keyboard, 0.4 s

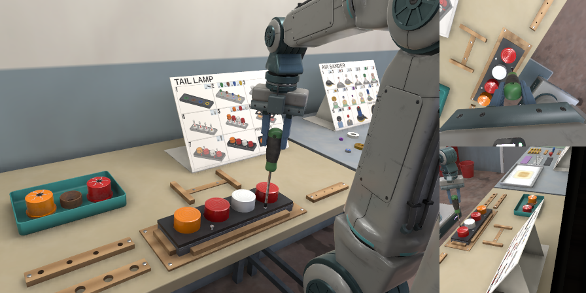R 139 279 693, 1 100 1, 94 -1 -34, 31. Base. Camera 1351, 2 40 92, 100 -6 0

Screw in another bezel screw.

> d1 f1 s2 e51 x10
